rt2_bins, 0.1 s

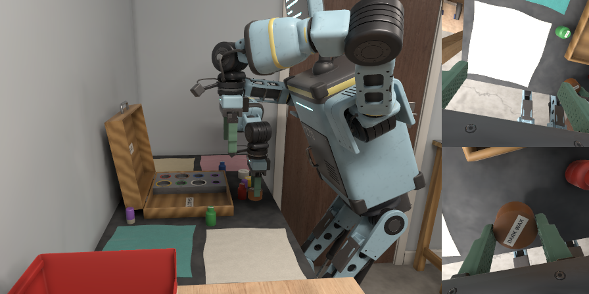R 330 60 881, 1 0 -100, 0 -100 0, 49. L 446 288 1121, 0 0 -100, 0 -100 0, 110. Base. Camera 526 1061 1332, -7 -96 -28, -100 7 0

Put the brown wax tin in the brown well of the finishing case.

0 136 121 134 128 129 128 150 128 128 128 128 128 128 0 128 128 128
